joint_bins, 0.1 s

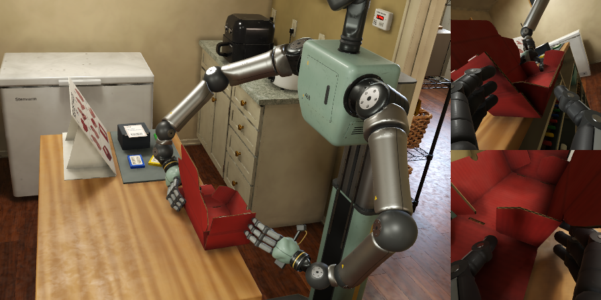R joints 61 39 -101 64 -42 56 89, 483 -131 887, -26 86 -44, 90 38 22, 80, tips 0 -50 145, 23 48 146, 0 48 147, -23 47 147. L joints 30 55 -117 93 62 41 113, 330 131 936, 44 -89 13, -75 -45 -49, 80, tips 0 49 145, 23 -48 147, 0 -48 147, -23 -48 146. Torso joints 861. Base. Camera 893 1242 1821, -32 -84 -45, -95 31 9

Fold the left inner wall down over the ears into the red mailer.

128 128 128 128 128 128 128 165 128 128 128 128 128 128 128 128 128 128 128 128 137 131 126 134 116 121 127 161 128 128 128 128 128 128 128 128 128 128 128 128 128 128 128 128
